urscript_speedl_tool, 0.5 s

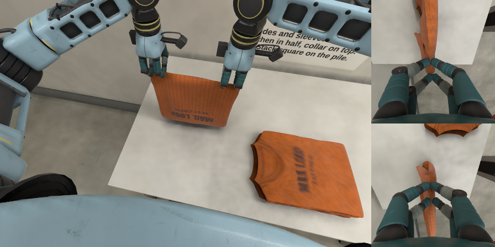R 127 369 340, 0 100 0, -21 0 -98, 0, tips 18 -13 130, 19 2 130, -19 5 131, -19 -12 130. L -87 368 385, -1 100 0, -21 0 -98, 0, tips 19 2 130, 19 -12 130, -19 -7 132, -19 4 132. Base. Head 12 60. Camera 1496, 0 87 49, 100 0 0

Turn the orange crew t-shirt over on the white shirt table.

speedl(in_tool([0.001, 0.001, -0.084, 0.00, 0.00, 0.00]), a=5) # right
rq_move(255) # right
set_thumb([0.000, 0.000, 0.000]) # right
set_index([0.000, 0.000, 0.000]) # right
set_middle([0.000, 0.000, 0.000]) # right
set_ring([0.000, 0.000, 0.000]) # right
speedl(in_tool([-0.001, -0.001, -0.083, 0.00, 0.00, 0.00]), a=5) # left
rq_move(255) # left
set_thumb([0.000, 0.000, 0.000]) # left
set_index([0.000, 0.000, 0.000]) # left
set_middle([0.000, 0.000, 0.000]) # left
set_ring([0.000, 0.000, 0.000]) # left
set_base([0.000, 0.000, 0.000])
set_head([0.00, 0.00])
